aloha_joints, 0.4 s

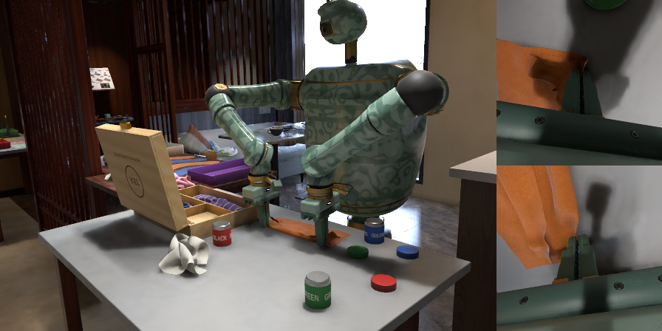R joints 104 15 -123 102 -108 68 152, 419 -55 15, -5 1 -100, 100 8 -5, 2. L joints 108 31 -130 115 -114 65 -16, 398 151 13, -4 0 -100, 99 14 -4, 2. Torso joints 289. Base. Camera 1170 835 437, -61 -77 -21, -78 63 -5
[1.881, 0.534, -2.263, 2.014, -1.989, 1.131, -0.282, 0.02, 1.809, 0.261, -2.139, 1.783, -1.883, 1.194, 2.650, 0.02, 0.289, 0.000, 0.000, 0.000]

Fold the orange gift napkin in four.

[1.885, 0.534, -2.264, 2.018, -1.994, 1.133, -0.281, 0.04, 1.811, 0.263, -2.138, 1.786, -1.881, 1.196, 2.649, 0.00, 0.288, 0.000, 0.000, 0.000]
